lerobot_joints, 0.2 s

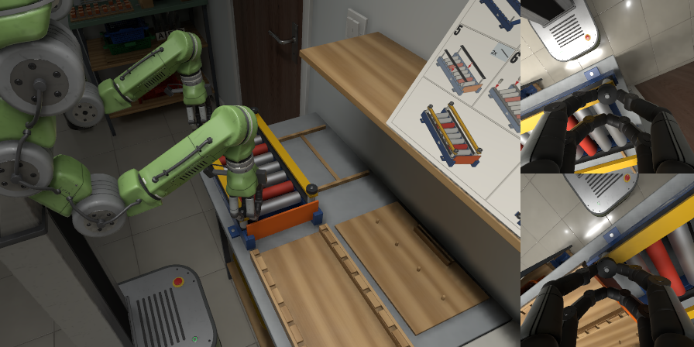R joints 1 -33 48 101 117 148 63, 371 -212 109, 5 -4 -100, 57 82 0, 21, tips 18 -19 146, 18 18 145, -18 5 141, -18 -5 141. L joints 0 -36 52 98 59 -145 -59, 374 191 109, 6 -3 -100, 45 89 0, 21, tips 20 18 145, 18 -19 146, -18 -5 141, -18 5 141. Torso joints 787. Base. Camera 190 -795 799, 25 69 -68, 92 -38 -5
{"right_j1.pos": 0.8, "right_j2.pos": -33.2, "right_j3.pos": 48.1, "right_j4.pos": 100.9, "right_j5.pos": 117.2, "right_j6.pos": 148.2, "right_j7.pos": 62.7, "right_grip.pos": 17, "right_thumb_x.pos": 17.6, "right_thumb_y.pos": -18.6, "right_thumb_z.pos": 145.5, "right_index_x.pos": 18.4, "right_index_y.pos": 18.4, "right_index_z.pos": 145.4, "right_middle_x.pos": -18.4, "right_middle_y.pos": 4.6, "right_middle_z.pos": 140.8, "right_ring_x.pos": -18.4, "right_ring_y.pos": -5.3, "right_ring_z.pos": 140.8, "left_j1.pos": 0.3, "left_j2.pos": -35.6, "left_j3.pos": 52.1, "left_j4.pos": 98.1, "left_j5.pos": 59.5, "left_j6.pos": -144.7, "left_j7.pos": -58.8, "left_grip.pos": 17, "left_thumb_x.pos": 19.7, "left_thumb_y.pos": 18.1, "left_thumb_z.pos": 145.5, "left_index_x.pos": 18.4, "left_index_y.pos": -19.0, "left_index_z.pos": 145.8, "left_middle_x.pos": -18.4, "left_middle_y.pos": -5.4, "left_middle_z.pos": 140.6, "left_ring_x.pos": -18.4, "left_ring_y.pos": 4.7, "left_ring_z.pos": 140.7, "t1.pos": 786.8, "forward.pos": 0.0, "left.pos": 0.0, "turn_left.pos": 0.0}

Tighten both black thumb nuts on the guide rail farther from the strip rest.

{"right_j1.pos": 0.8, "right_j2.pos": -32.1, "right_j3.pos": 46.5, "right_j4.pos": 102.0, "right_j5.pos": 114.2, "right_j6.pos": 150.9, "right_j7.pos": 72.8, "right_grip.pos": 5, "right_thumb_x.pos": 18.6, "right_thumb_y.pos": 6.9, "right_thumb_z.pos": 133.5, "right_index_x.pos": 18.4, "right_index_y.pos": -17.1, "right_index_z.pos": 126.4, "right_middle_x.pos": -18.4, "right_middle_y.pos": -15.9, "right_middle_z.pos": 128.8, "right_ring_x.pos": -18.4, "right_ring_y.pos": 15.3, "right_ring_z.pos": 128.8, "left_j1.pos": 0.2, "left_j2.pos": -35.0, "left_j3.pos": 51.2, "left_j4.pos": 98.7, "left_j5.pos": 61.3, "left_j6.pos": -146.3, "left_j7.pos": -66.8, "left_grip.pos": 5, "left_thumb_x.pos": 18.7, "left_thumb_y.pos": -6.4, "left_thumb_z.pos": 134.5, "left_index_x.pos": 18.4, "left_index_y.pos": 16.6, "left_index_z.pos": 127.3, "left_middle_x.pos": -18.4, "left_middle_y.pos": 13.1, "left_middle_z.pos": 130.6, "left_ring_x.pos": -18.4, "left_ring_y.pos": -12.8, "left_ring_z.pos": 130.7, "t1.pos": 787.0, "forward.pos": 0.0, "left.pos": 0.0, "turn_left.pos": 0.0}
